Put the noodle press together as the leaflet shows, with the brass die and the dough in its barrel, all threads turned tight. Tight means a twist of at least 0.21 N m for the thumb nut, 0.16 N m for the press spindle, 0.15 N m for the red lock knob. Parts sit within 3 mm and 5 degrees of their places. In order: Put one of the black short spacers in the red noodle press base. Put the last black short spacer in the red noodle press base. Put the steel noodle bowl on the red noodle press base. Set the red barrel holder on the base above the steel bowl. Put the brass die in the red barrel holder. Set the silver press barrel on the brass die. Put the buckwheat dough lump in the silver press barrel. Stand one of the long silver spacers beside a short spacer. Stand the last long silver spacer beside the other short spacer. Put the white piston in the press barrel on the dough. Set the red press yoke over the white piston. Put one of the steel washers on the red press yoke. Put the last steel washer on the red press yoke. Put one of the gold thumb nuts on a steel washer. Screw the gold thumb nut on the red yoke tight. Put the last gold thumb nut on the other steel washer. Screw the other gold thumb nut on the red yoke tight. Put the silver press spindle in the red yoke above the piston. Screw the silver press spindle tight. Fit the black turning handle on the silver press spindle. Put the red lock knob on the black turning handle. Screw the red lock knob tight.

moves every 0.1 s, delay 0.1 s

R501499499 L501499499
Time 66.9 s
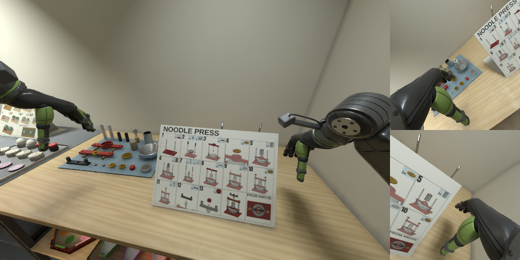C525 R579568329500600500532500595096t515488623i521606624m504606625r487607622l472604602e613567264 L411542331499600500468500405096t515512623i521394624m504394625r487393622l472396602e375532250 E518525

R501498499 L501497499
R501494500e500495500 L501494499e500495500
R501489500e500489500 L501488500e500489500
R501483499e500484500 L501483500e500484500
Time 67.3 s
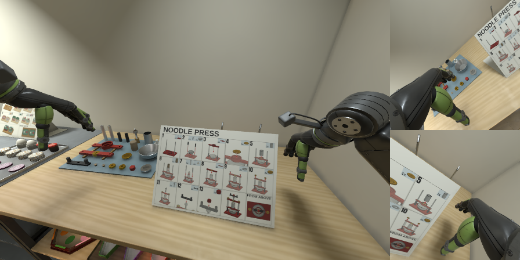C525 R579567329500600500532500595096t515488623i521606624m504606625r487607622l472604602e613566264 L411542331499600500468500405096t515512623i521394624m504394625r487393622l472396602e375531250 E518525

R501480499e500481500 L501479499e500481500
R500475500e499477501 L501474499e501478501
R500475500e499477502 L501475500e501478501
R501479499e499480501 L501478500e500480500
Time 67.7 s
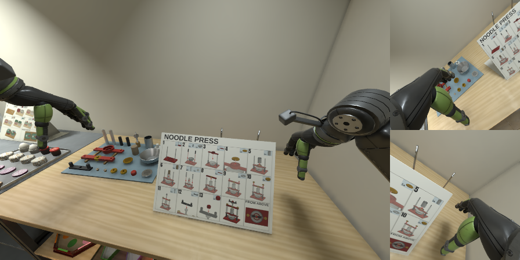C525 R579566329500600500532500595096t515488623i521606624m504606625r487607622l472604602e613565265 L411541331499600500468500405096t515512623i521394624m504394625r487393622l472396602e376530250 E518525

R501481499e500481500 L501479499e500481500
R501481499e500482500 L501480499e500482500
R501482499e500482500 L501481499e500482500
R501482499e500482500 L501481499e499482500
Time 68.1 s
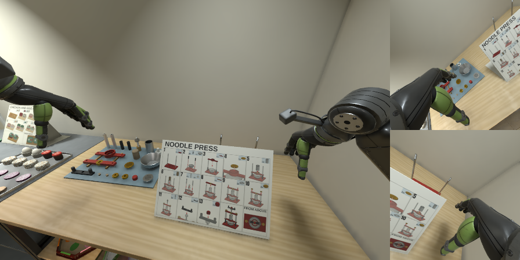C525 R579566329500600500532500595096t515488623i521606624m504606625r487607622l472604602e613565265 L411540331499600500468500405096t515512623i521394624m504394625r487393622l472396602e376530250 E518525

R501480499e500480500 L501480499e499480500
R501476499e500477500 L501477499e500478500
R501478499e500478500 L501477499e500478500
R501478499e500478500 L501476499e500478500
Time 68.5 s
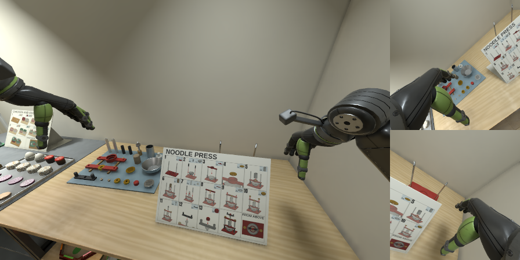C525 R579566329500600500532500595096t515488623i521606624m504606625r487607622l472604602e613566264 L411541331499600500468500405096t515512623i521394624m504394625r487393622l472396602e376531250 E518525

R501477499e500478500 L501477499e500478500
R500478499e500478500 L501478499e500479500
R500478499e500479501 L501478499e500479500
R501479499e500480500 L500479499e500480500
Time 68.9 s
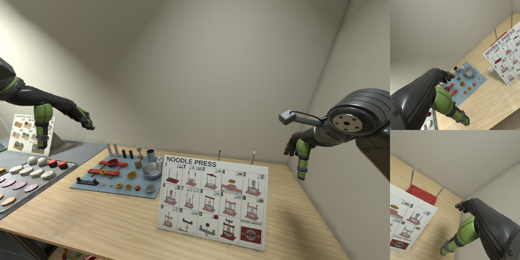C525 R579566329500600500532500595096t515488623i521606624m504606625r487607622l472604602e613565264 L411541331499600500468500405096t515512623i521394624m504394625r487393622l472396602e376531250 E518525

R501480499e500480500 L501479498e500480500
R501480499e500481500 L501479498e500480500
R501479499e500480500 L501478499e500480500
R501480498e500481500 L501480499e500481500
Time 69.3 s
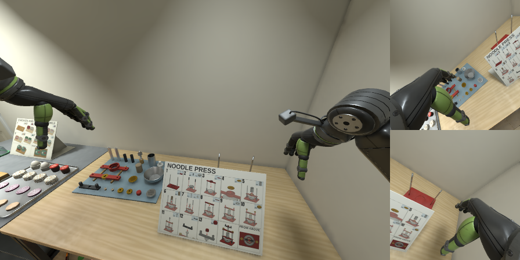C525 R579566329500600500532500595096t515488623i521606624m504606625r487607622l472604602e613565264 L411541331499600500468500405096t515512623i521394624m504394625r487393622l472396602e376531250 E518525

R501484498e501484499 L501484498e499484499
R501490498e501489498 L501489498e498489499
Le499495500
hold
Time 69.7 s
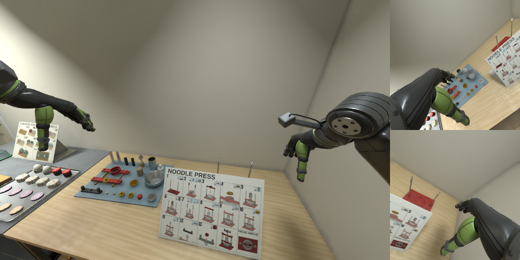C525 R579568329500600500532500595096t515488623i521606624m504606625r487607622l472604602e613567264 L411543331499600500468500405096t515512623i521394624m504394625r487393622l472396602e375532250 E518525

hold
hold
hold
hold
B498504496
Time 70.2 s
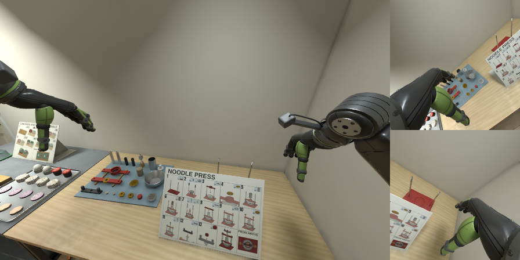C525 R579568329500600500532500595096t515488623i521606624m504606625r487607622l472604602e613567264 L411542331499600500468500405096t515512623i521394624m504394625r487393622l472396602e375532250 E518525

B494511489
L498499498 B490519480
B487526473
B483533466
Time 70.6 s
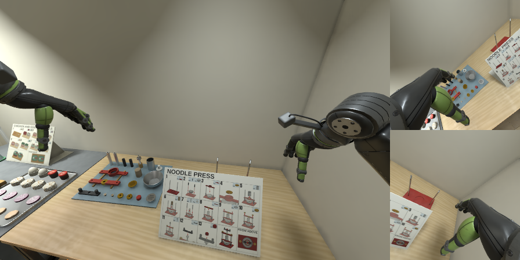C525 R579568329500600500532500595096t515488623i521606624m504606625r487607622l472604602e610566262 L410542331499600500468500405096t515512623i521394624m504394625r487393622l472396602e372532250 E518525

B480540459
B478546453
B476550448
B474555443
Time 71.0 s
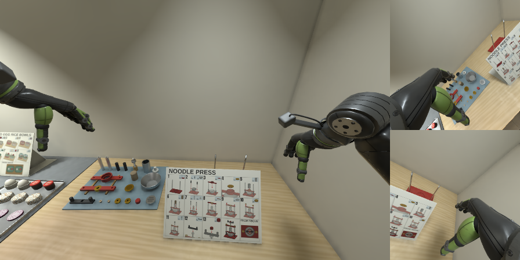C525 R579568329500600500532500595096t515488623i521606624m504606625r487607622l472604602e610567261 L411542331499600500468500405096t515512623i521394624m504394625r487393622l472396602e372532252 E518525

B473558440
B472560438
B471561438
B471561438
